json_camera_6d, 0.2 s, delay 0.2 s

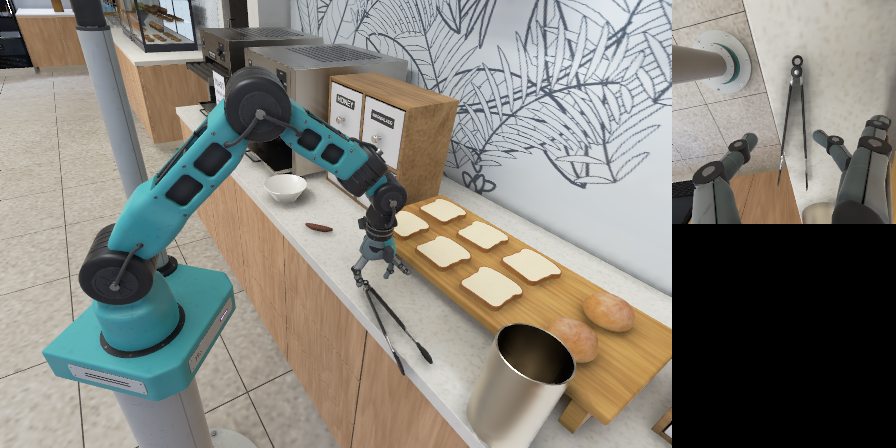R 87 127 880, -5 84 54, 91 -19 38, 57, tips 0 -35 122, 19 83 111, 0 36 123, -19 83 111. Camera 685, 5 -84 -55
{"arm": {"position": [0.087, 0.127, 0.880], "rotation": [-0.420, -0.508, 0.752, 0.906, -0.188, 0.379], "gripper": 0.057, "thumb": [0.000, -0.035, 0.122], "index": [0.019, 0.083, 0.111], "middle": [0.000, 0.036, 0.123], "ring": [-0.019, 0.083, 0.111]}}

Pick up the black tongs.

{"arm": {"position": [0.097, 0.136, 0.900], "rotation": [-0.376, -0.510, 0.774, 0.926, -0.165, 0.340], "gripper": 0.048, "thumb": [0.000, -0.030, 0.122], "index": [0.019, 0.086, 0.108], "middle": [0.000, 0.027, 0.123], "ring": [-0.019, 0.086, 0.108]}}
